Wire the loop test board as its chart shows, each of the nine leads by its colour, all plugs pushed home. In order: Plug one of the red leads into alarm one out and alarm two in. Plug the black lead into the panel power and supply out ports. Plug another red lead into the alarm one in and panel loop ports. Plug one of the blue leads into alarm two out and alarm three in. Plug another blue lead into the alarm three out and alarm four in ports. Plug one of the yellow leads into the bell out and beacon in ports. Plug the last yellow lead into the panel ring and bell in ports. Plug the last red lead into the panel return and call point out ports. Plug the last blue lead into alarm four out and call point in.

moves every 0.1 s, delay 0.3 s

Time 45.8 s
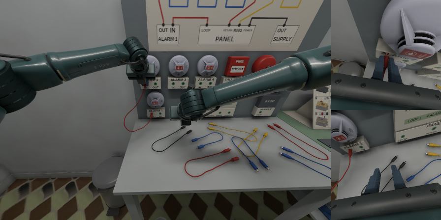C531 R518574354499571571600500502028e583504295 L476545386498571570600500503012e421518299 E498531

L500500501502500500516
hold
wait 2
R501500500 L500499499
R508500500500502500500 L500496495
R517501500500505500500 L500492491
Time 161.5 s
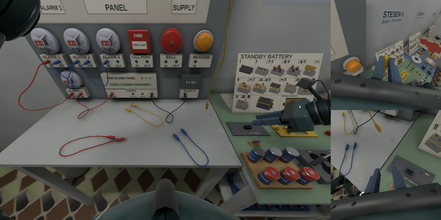C540 R583574323451571550572500570028e634539224 L549473349573534559563500422011e448493294 E500540

hold
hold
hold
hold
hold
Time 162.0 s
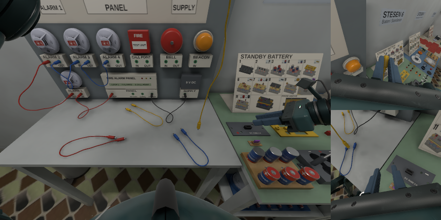C540 R583574323451571550572500570028e634539224 L549473349573535559563500422011e448493294 E500540

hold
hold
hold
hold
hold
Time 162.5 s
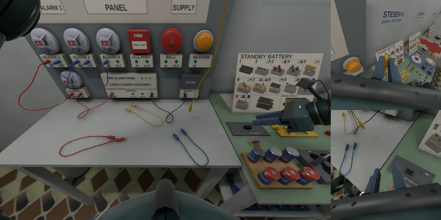C540 R583574323451571550572500570028e634539224 L549473349573534559563500422011e448493294 E500540

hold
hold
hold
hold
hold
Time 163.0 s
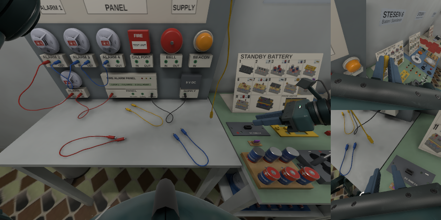C540 R583574323451571550572500570028e634539224 L549473349573534559563500422011e448493294 E500540

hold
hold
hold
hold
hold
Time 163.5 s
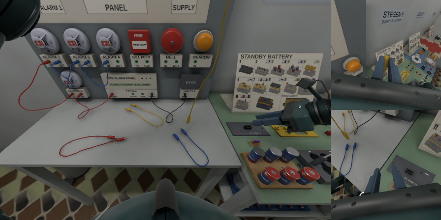C540 R583574323451571550572500570028e634539224 L549473349573535559563500422011e448493294 E500540

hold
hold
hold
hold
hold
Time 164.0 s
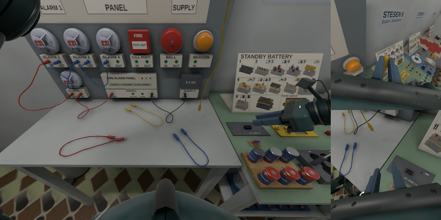C540 R583574323451571550572500570028e634539224 L549473349573534559563500422011e448493294 E500540

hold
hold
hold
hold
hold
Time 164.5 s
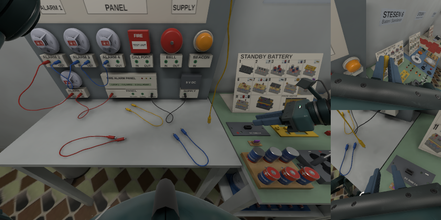C540 R583574323451571550572500570028e634539224 L549473349573534559563500422011e448493294 E500540

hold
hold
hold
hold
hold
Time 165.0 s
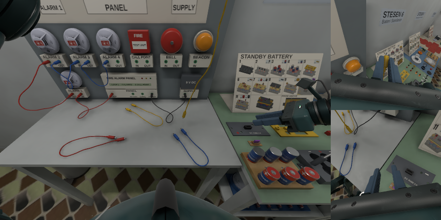C540 R583574323451571550572500570028e634539224 L549473349573535559563500422011e448493294 E500540

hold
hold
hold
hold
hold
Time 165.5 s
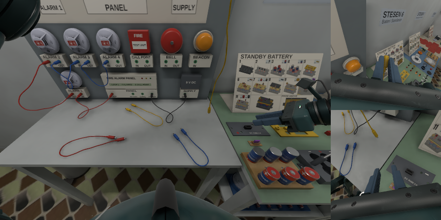C540 R583574323451571550572500570028e634539224 L549473349573534559563500422011e448493294 E500540

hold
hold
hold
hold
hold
